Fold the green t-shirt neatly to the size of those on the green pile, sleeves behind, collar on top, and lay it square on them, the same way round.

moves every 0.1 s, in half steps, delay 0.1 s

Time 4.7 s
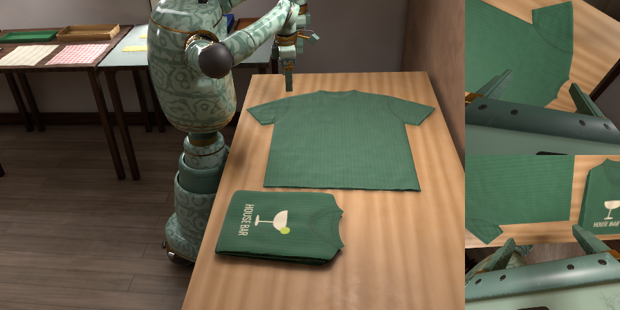C534 R529669603501600500499500400110e478625552 L546676690500600500500500600110e534625761

hold
B498499499
B493495497
B486491494
R495498497 L495498497 B478486491
B472482487
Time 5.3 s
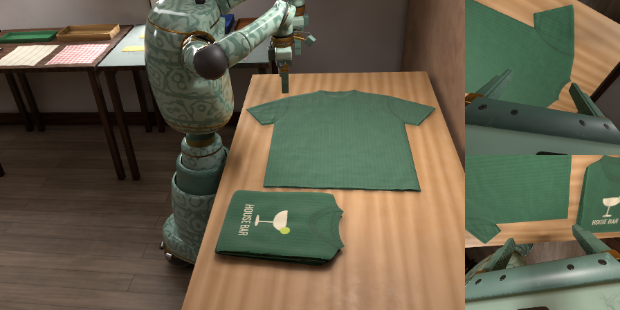C534 R523669598500600500498500400110e470624548 L542676685500600500502500600110e529625756

B467479485
B462476484
B459474483
B457473481
B457473480
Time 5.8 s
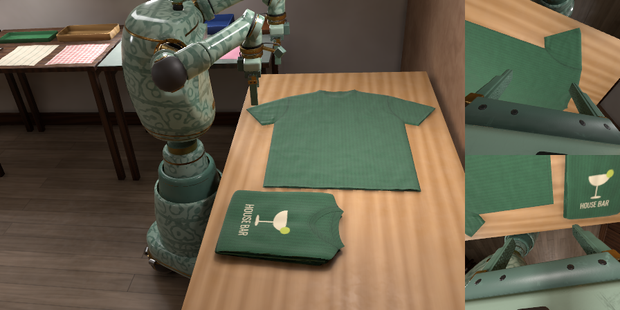C534 R500669583500600500492500400110e448624538 L523676668500600500507500600110e517625742

B458473481
B460475483
B463477484
B467480486
B473483488
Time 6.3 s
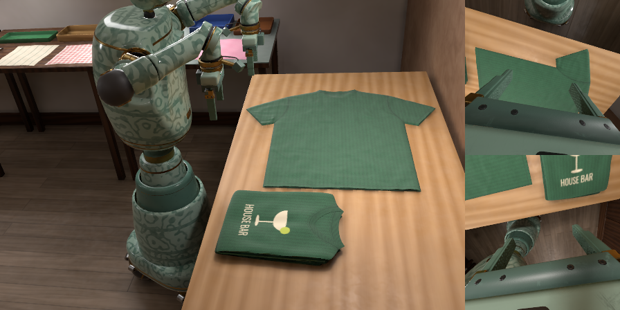C534 R469669565501600500485500401110e411624523 L498675649500600500514500599110e496625721

B480487491
B487491494
hold
hold
hold
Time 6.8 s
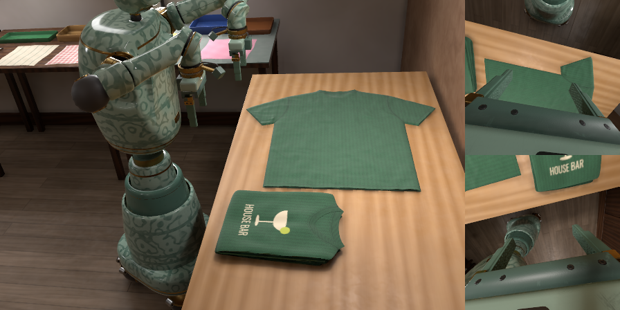C534 R460669560501600500483500401110e402625519 L492675644500600500516500599110e490625716

hold
hold
R510510504500504500497 L499508513500498500497
R524522507500508500493e525504501 L502520527501494498493
R531530510500510500500e533514499 L505530538499492497500
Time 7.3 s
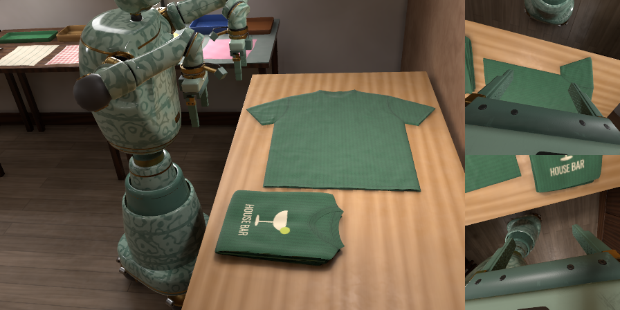C534 R462671561500600500482500402103e403624519 L492677646500600500515500599103e491625717

R534532509500510500495e535512500 L504530540499492497495
R536536510500512500500 L502534543499492497500
R541542513501514498492 L503540549500490496492
R547548515501518498500 L505546557500488496500
R552554515500520500492 L504550561500486496492
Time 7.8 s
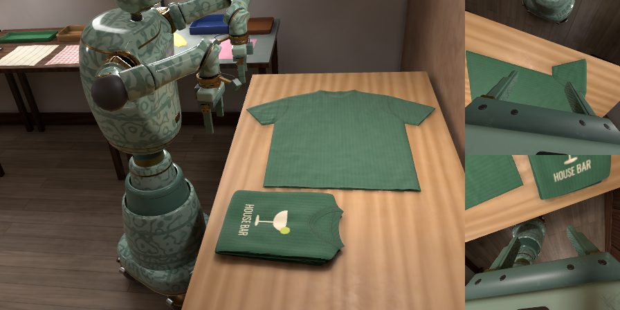C534 R474682564500600500469500405090e416625521 L493688659504600500505499600090e490632731

R556562516498522499500 L504556566500484496500
R561568516499524497490 L505562569500482496490e486548562
R562572517501526498500 L505566571500482496500
R561574516501528498490 L505570571501480494489
R556576516501528498500 L505570569501480494500
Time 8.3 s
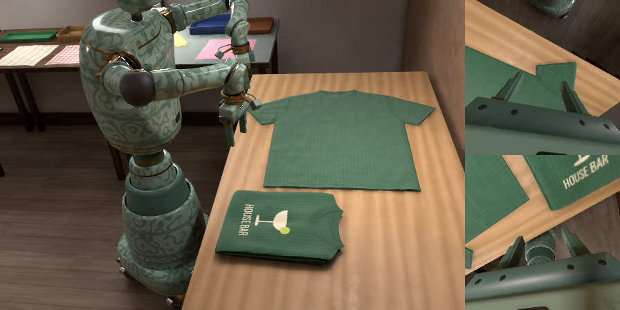C534 R490701569499600500449500414062e433628527 L495705677508600502489499599061e486643748

R553578516499530497490 L505570564501480494491
R548576513499530497500 L504568559500480493500
R544574513501528498495 L503566553500480493495
R536570510501522498500 L502560546501484494500
R531564507499518497497 L502556539502488497497
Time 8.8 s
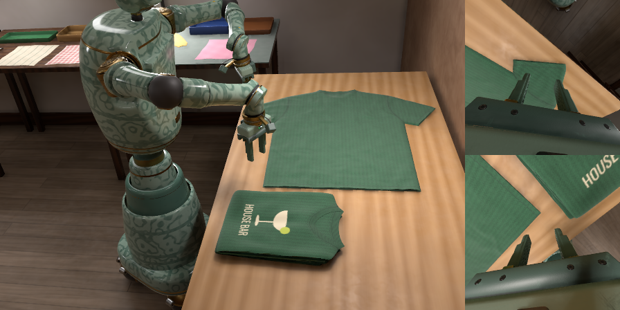C534 R501719572499600501430500428047e445635533 L496721691513599504473500596047e480652759

R525556506498516499500 L502550534502490497500
R520550505500514500497 L501546529499492497497
R516544505501510498500 L501538524499492497500
R514538504499508497500 L502532520501494498500
R511532502498508499500e517512518 L501526514501494498500
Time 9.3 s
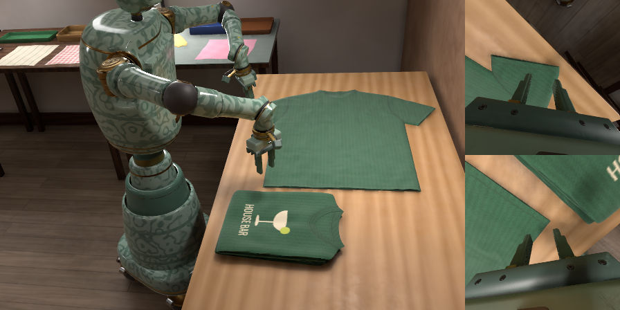C534 R507733574500600500422500437041e453643539 L497734699515599506465500594041e475659764

R508528502500506500497 L500524512501496498497
R505524503501506498500 L499520509501496498500
R503520502 L499518506
R503510499500502500500 L500510504
R500502500500502500500
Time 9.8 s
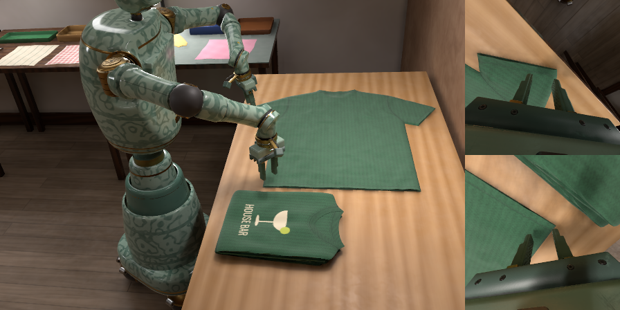C534 R509740574500600500419500441038e456647542 L497740702516599507462499592038e473662765

hold
hold
hold
R500500500
R501506498 L499504497
R500516496 L500514493
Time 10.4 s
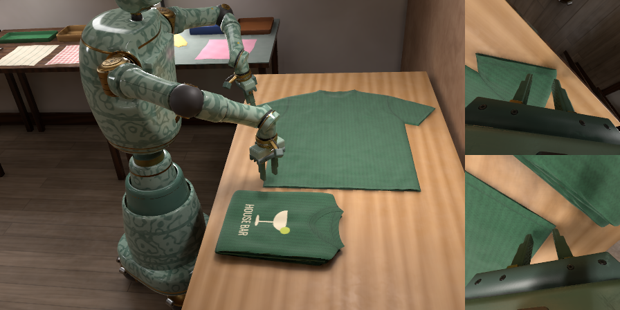C534 R509740574500600500419500442038e456647542 L497740702516599507462499592038e473663765

R500520496 L501522491
R500520496 L501522494
R501516498 L500516496
R500514500 L498512499
R500510500 L500510500
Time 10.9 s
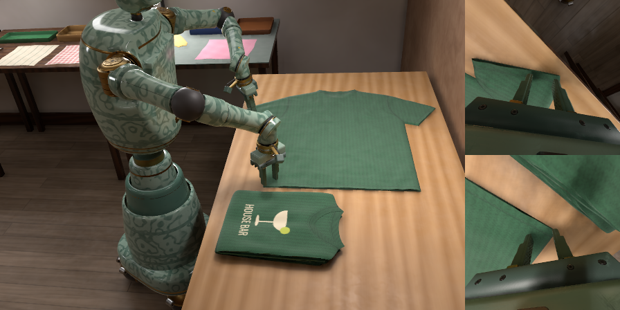C534 R509745573500600500419500442038e456651543 L498745700516599507462499592038e474666762

R498510499 L500508500
R498508499 L500506500
L498506499
R500504500
R500506500
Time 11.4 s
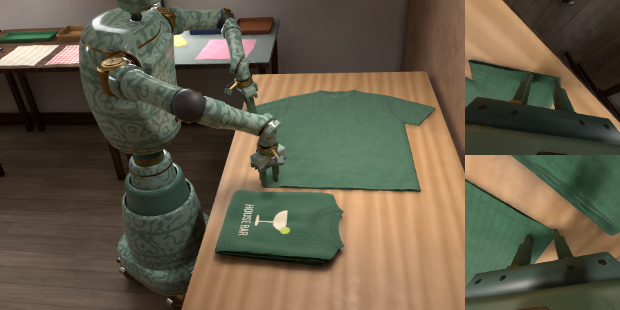C534 R509747573500600500419500442038e457652543 L498746700516598507462500592038e474666762

hold
hold
R500504500500500500495 L501504498500498500495
R500504500500500500490 L499504497500498500490
R501504503 L500504496
R501504503500500500495 L500504496500502500495
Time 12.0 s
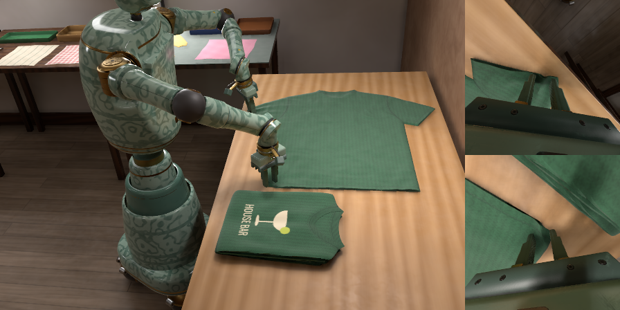C534 R510747573501600500419500442028e457652544 L498746700516598507461499592028e474666762

R502504501 L500504496
R502504501502500501495 L500504496500500500495
hold
R502504501500500500494 L502504497500500500495
R502504501 L502504497
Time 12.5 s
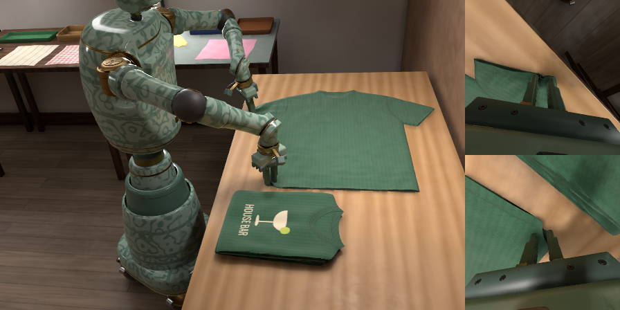C534 R510747574500600500419500442013e457652544 L498746699516598507461499592013e475667761

R502504501500500500494 L502504497500500500493
R503504502500500500494 L503504495500500500493
R503504502499500502495 L501504494
hold
L501504498
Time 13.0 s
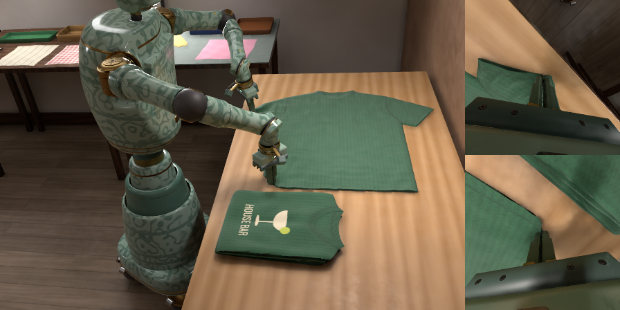C534 R511747574500600500419500442003e458652545 L498746698516598507461499592004e476667760

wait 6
R497500501 L497500501
R496498502 L497496501
R494494501 L494492501
R493490500 L494490501
R493488500 L493488500
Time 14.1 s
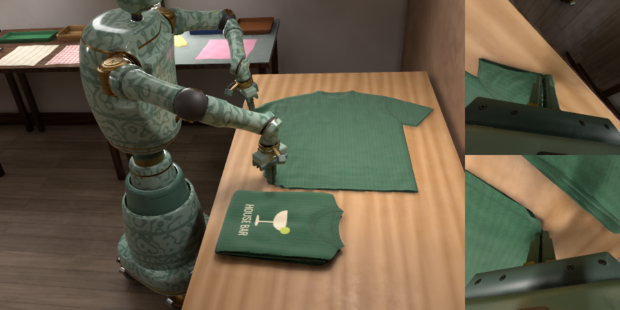C534 R510746574500600500419500441003e458651545 L498746698516598507462499592004e476666760

R492488502 L492486502
R490488501 L489486503
R487490502 L487488502
R483492501e486502484 L485490502500500504500
R482492503e486506484 L482492503499500509500
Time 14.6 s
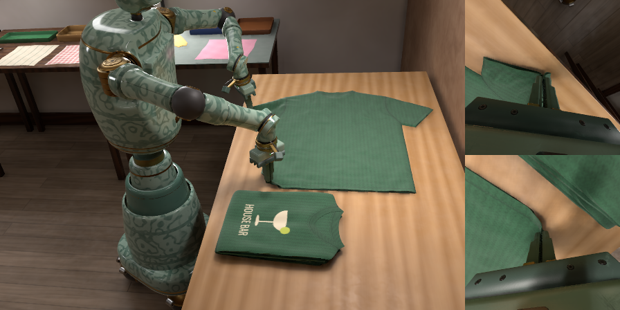C534 R508743575500600500419500441003e456649543 L496742698516598507462500592004e475665762

R477494503502502501500 L477492503500502512500
R474494505 L475492503501504514500
R469496504500502500500 L471494506499504516500
R466494505500504500500 L465494507498502518500
R461494506 L461496506499502521500
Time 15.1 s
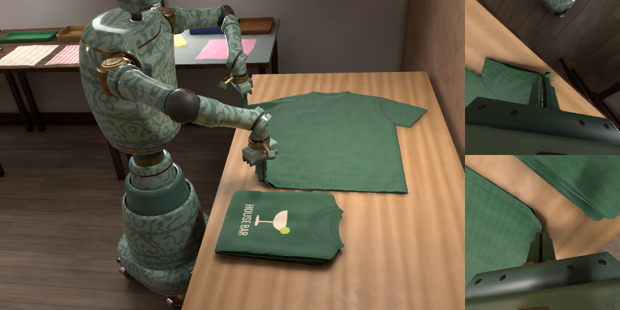C534 R501742576500600500418500443003e452648538 L489740699504600506464496593004e474663764

R455496508500502500500 L456496506499504521500
R451498507500502500500e478502479 L453496508500504519500
R448496508499504502500e472510476 L450494509500504519500
R445496509 L448494508502502520500
R445496509500502500500 L447496510500502519500
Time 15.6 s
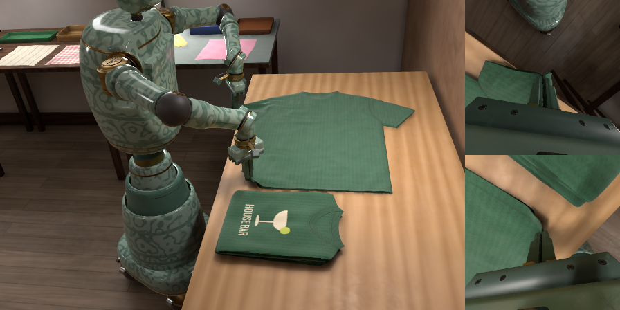C534 R489741578500600500416500445003e445649532 L477739701487599506468490594004e472662766

R445498509500502500500 L445498509500504519500
R445498509500504500500 L445498509498504518500
R446498507 L448498508499502516500
R448498508e475510483 L450498509501502514500
R451498507e473518483 L453498508501502514500
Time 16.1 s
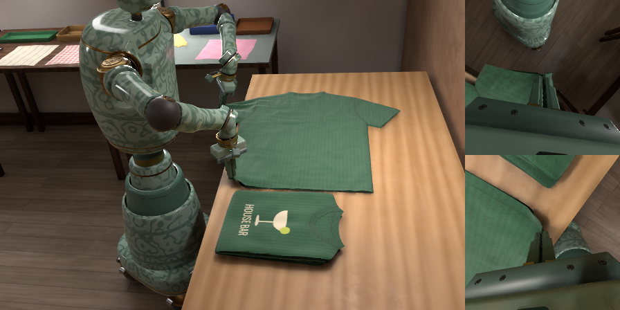C534 R476740580500600500415500447003e441648529 L465739703473596506472486595004e470663768

R455500508501502503500 L456498506500502512500
R459498505 L459498505501502510500
R462500505500502500500 L463500507501502510500
R466500505 L468498506499502509500
R469500504500502500500 L472498504499502509500
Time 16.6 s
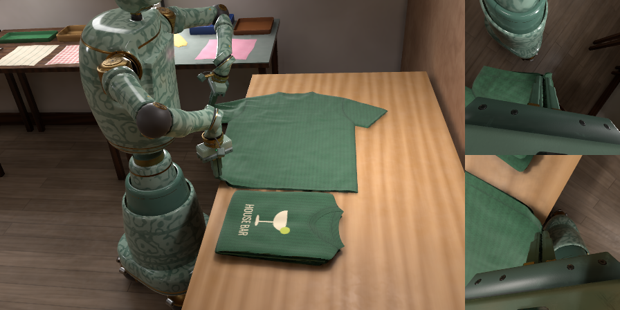C534 R465740582500600500415500448003e435651525 L453739705463593507475483595004e468664769

R472498504 L472500504
R476498504e487512494 L476500504500500504500
R485500502 L485498502
L494498501501500503500
hold
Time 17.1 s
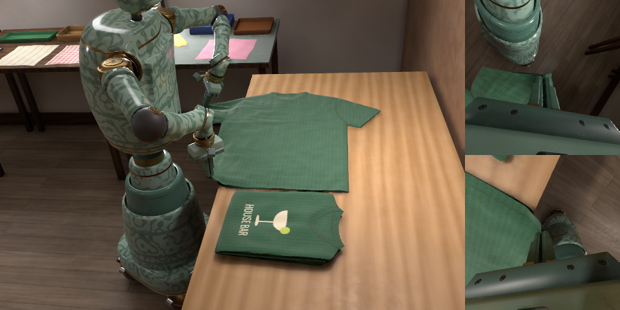C534 R459740583500600500414500448003e431653524 L447738706459591507477482596004e467664770

hold
hold
R499498502 L497500501
hold
R500498500500502500500 L500498500
R501496498500504500500 L503490499498502499500
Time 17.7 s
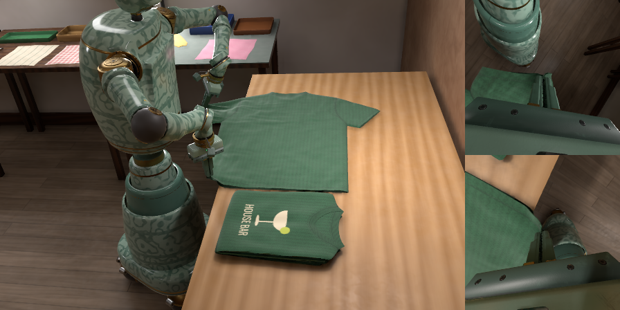C534 R458740583500600500414500448003e432653524 L447738706458591507477482596004e467664770

R503494499500504500500 L504482498498504499500
R503492499500506500500 L506476499
R504490498500506500500 L508474498499504502500
R504490498500506500500 L511472497497504501500
R506488499500508500500 L514470497497504501500
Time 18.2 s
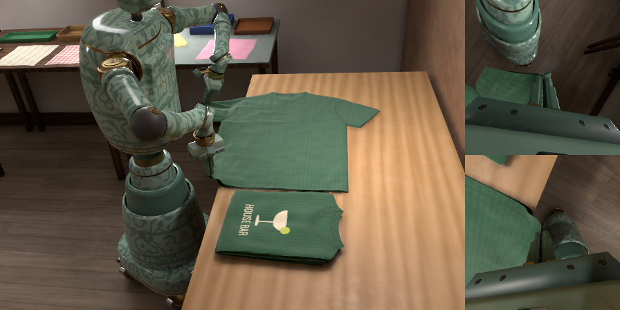C534 R459739582500600500412500452003e431652523 L449734706458591507479483596004e467662771

R508488498498508499500 L515468498497506501500
R508488498498508499500 L518466497
R508486498500510500500 L524462496497506501500
R511484497500512500500 L529460494497508501500
R514484497500514500500 L532456494497508501500
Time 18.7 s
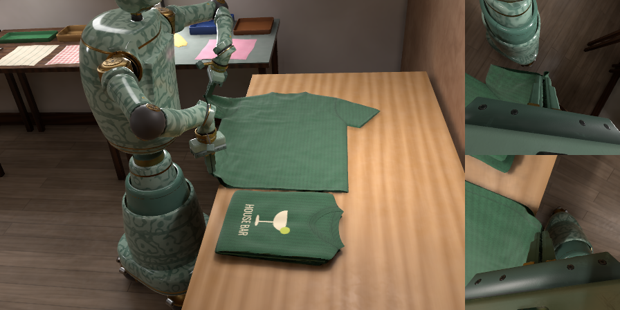C534 R462735582500600500408500460003e431650523 L454724705458591506484486598004e469656770

R515484498500514500500 L539452494497510501500
R518482497500518500500 L549448493494512501500
R524482496500522500500 L559444492494514501500
R529482494500526500500 L570446489494514501500
R531484496500526500500 L581450486494516501500
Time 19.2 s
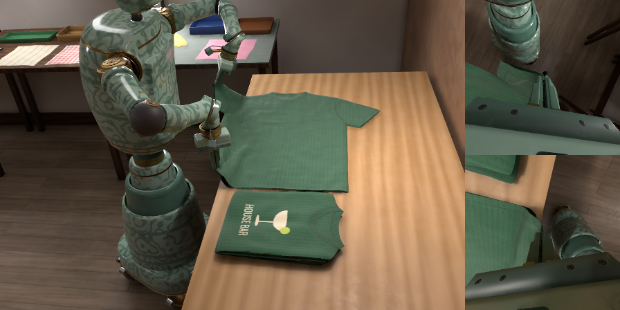C534 R467731581500600500403500475003e433647524 L467710703458591507495490599004e473648767

R534486495500528500500 L591458486492518502500
R536488494500530500500 L599466484490520501500
R537490497500530500500e530464521 L605474482490522501500
R538494495499530502500e547422538 L608484482491522499500
R539498491499530509500e552430546 L609502483491522499500
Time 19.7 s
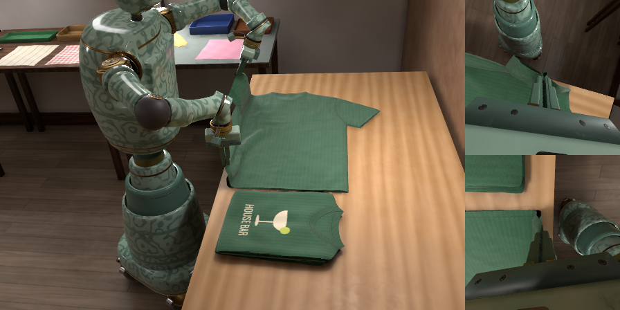C534 R476728580500600500400500501003e439638529 L493701698458590507513499599004e482643756

R539502491500530519500 L605518485490522501500
R536510491501528524500 L599534484490522501500
R532512494501526524500 L594542485491522499500
R525514497499522521500 L583554488492520498500
R523516497497522520500 L575560489490520496500
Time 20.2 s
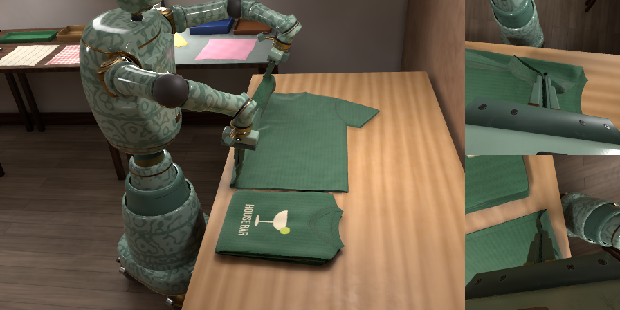C534 R486730578482598503405482527003e450636538 L519707694457590507532508594004e490651737

R520518498496520521500 L564566492490520496500
R515520498499518521500 L554566493493518496500
R513518498498516518500 L541560495494516494500
R508516498498514515500 L531552496496512495500
R506512499497512512500 L523546497496510495500
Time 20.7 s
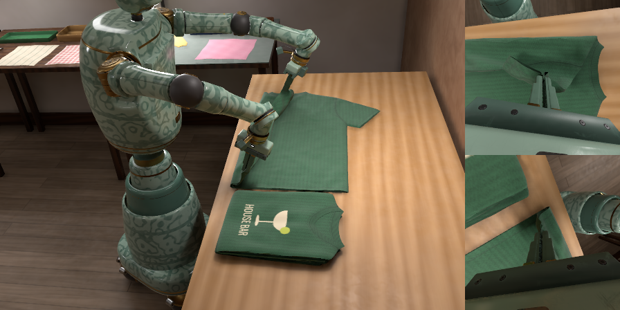C534 R491735577466594506416467542003e458642546 L534723692460591506547515587004e493662721

R506512499497510512500e512526515 L520542498497510493500
R506512499498508511500e514526516 L517538499497508493500
R504510500496508510500e510524513 L515532498499506494500
R503508499498506508500 L513526498498506496500
R503508499498506508500 L508522498498506496500
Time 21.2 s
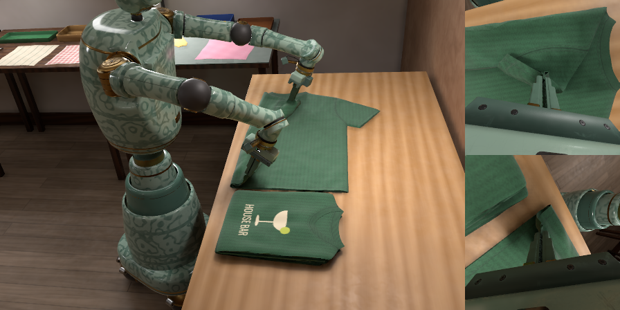C534 R492738577457590507423460549003e461647549 L538732691463593506553516584004e492666713

R503506499499506506500 L506520499498506496500
R500506500499504506500 L504520500498504496500
R500506500499504506500 L503516502498504496500
R500506500499504506500 L500514500499504497500
L500508500
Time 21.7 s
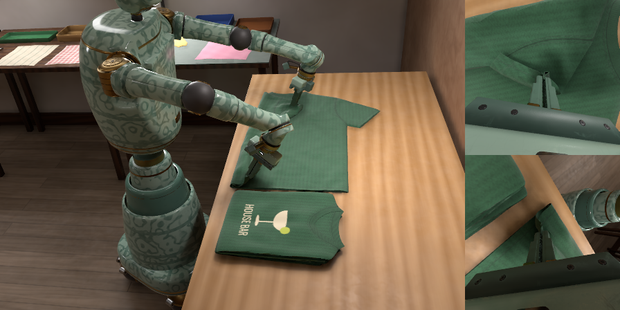C534 R493740577452587507428456553003e463651552 L540738691466594505557516581004e491669709

hold
hold
hold
hold
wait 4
L494494501499500502500
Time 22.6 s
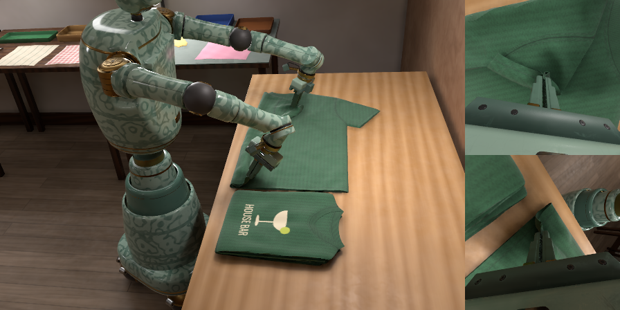C534 R493740577451587508429455554003e463651553 L540739691466594506558516580004e491669708

R501500498e499512497 L489490503500500504500
R503500499501500503500 L485486505501500506500
R504500498 L482486506501500506500
R507498497502498501500 L478488505501500510500
R508500498502498501500 L477490507502500513500
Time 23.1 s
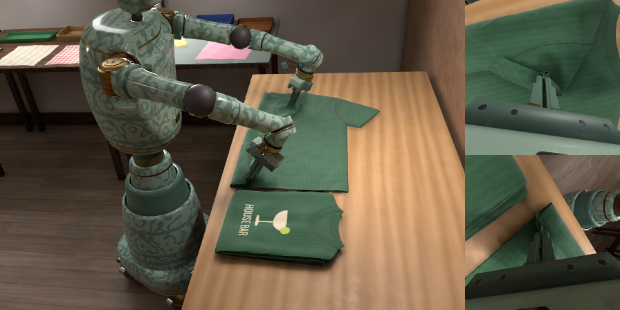C534 R493740576450586508429454554003e463653553 L537736691463593506557517580004e492669713

R508500498 L479496504501500510500
R507500497501498503500 L482500503502500508500
R506500499 L483504504502500508500
R506500499502498501500e499516502 L486506503502500508500
R504500498e497518498 L490508501500500507500
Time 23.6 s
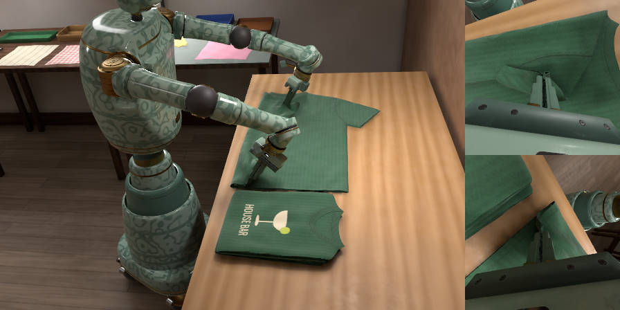C534 R496741576448585508429452552003e465656555 L532736693455589508555521581004e491670713

Re498514496 L494506501
L497502501
hold
R500498500
hold
